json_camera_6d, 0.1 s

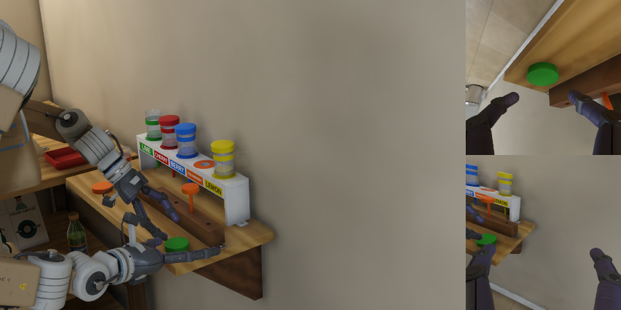R -93 173 1297, 64 -10 76, 77 4 -64, 126, tips 0 -74 146, 0 74 147. L -141 154 1510, 66 74 13, 24 -37 90, 68, tips 0 43 146, 0 -42 146. Base. Camera 741, -4 -93 -36
{"right": {"position": [-0.093, 0.173, 1.297], "rotation": [-0.031, -0.994, -0.103, 0.769, 0.042, -0.638], "gripper": 0.126, "thumb": [0.000, -0.074, 0.146], "index": [0.000, 0.074, 0.147]}, "left": {"position": [-0.141, 0.154, 1.510], "rotation": [-0.713, 0.563, 0.417, 0.236, -0.367, 0.900], "gripper": 0.068, "thumb": [0.000, 0.043, 0.146], "index": [0.000, -0.042, 0.146]}, "base": [0.000, 0.000, 0.000]}

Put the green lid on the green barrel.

{"right": {"position": [-0.093, 0.173, 1.297], "rotation": [-0.032, -0.994, -0.102, 0.769, 0.041, -0.638], "gripper": 0.126, "thumb": [0.000, -0.074, 0.146], "index": [0.000, 0.074, 0.147]}, "left": {"position": [-0.133, 0.174, 1.516], "rotation": [-0.713, 0.563, 0.418, 0.237, -0.367, 0.900], "gripper": 0.068, "thumb": [0.000, 0.043, 0.146], "index": [0.000, -0.042, 0.146]}, "base": [0.000, 0.000, 0.000]}
